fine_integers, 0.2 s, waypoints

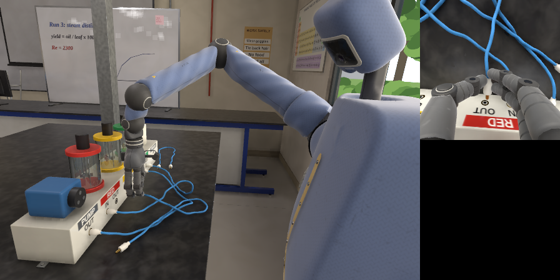R 720 -84 993, -1 -1 -100, -31 95 -1, 3, tips 0 -17 176, 15 4 177, -15 13 177. Base. Camera 193 603 1446, 32 -90 -28, -94 -35 4
71973,-8399,99314,4985,-30932,127,251,0,-1655,17555,1517,409,17658,-1517,1282,17729,0,0,0

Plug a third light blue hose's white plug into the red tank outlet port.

73492,-8174,95999,4476,-31090,134,0,0,1324,15859,1517,-1759,16459,-1517,-1026,16610,51,12,7
